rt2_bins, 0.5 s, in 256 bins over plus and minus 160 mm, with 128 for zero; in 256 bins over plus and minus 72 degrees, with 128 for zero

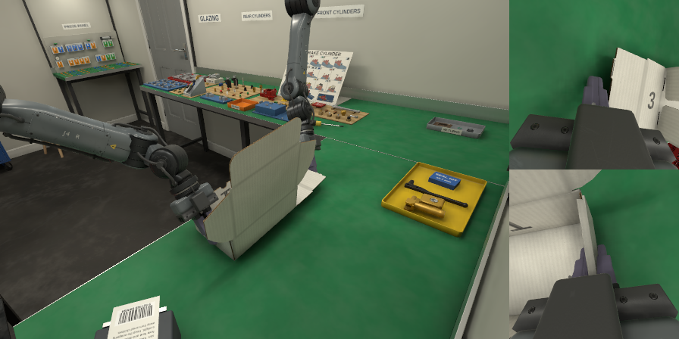R 224 -74 35, 54 8 -84, -1 -99 -10, 13. L 225 328 25, 53 -35 -77, 0 -91 41, 0. Base. Camera 651 -334 498, -63 59 -50, 71 70 -6

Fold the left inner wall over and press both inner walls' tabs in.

0 127 130 128 123 128 128 230 129 109 157 129 128 128 255 128 128 128
